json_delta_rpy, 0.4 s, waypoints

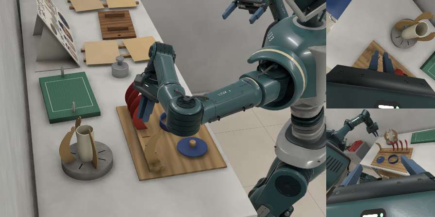R 330 -193 347, 14 93 -34, 96 -21 -19, 110. L 389 357 213, 10 31 -95, 96 -28 0, 14. Base. Camera -306 1463 1161, 40 -71 -57, -86 -51 3

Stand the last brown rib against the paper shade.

{"right": {"position": {"x": 0.2, "y": -0.2, "z": -0.2}}, "left": {"position": {"x": -47.2, "y": -34.3, "z": -26.5}, "rotation": {"roll": 0.6, "pitch": -0.2, "yaw": -27.3}}, "base": {"forward": 0.0, "left": 0.1, "turn_left": 0.0}}
